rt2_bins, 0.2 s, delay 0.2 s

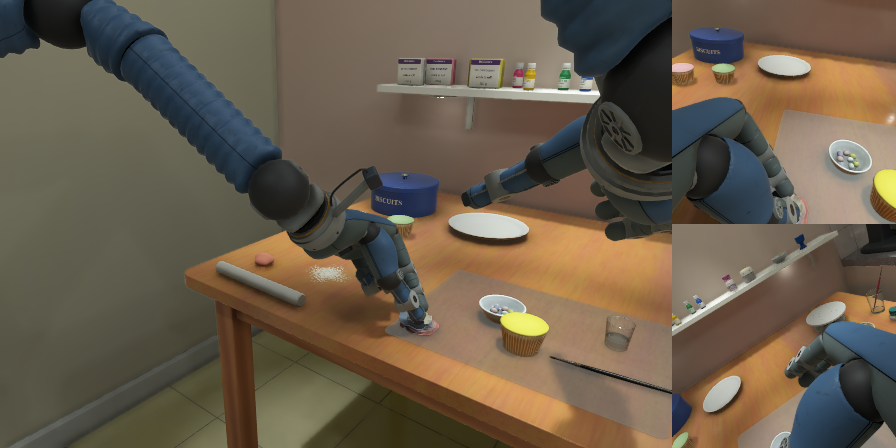R 680 -485 270, 47 69 -54, 80 -59 -6, 154, tips 26 -17 196, 37 167 199, 7 168 200, -22 168 194. L 728 -296 37, 19 -54 -82, -92 -39 4, 0, tips 27 -58 198, 30 -89 200, 11 -70 112, -18 -66 99. Camera 88 -616 421, 75 57 -33, 61 -80 1

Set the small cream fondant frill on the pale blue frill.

0 128 128 128 128 128 128 0 128 128 128 128 128 128 128 128 128 128 128 128 128 128 128 128 128 128 246 128 128 128 128 126 128 128 128 128 128 128 128
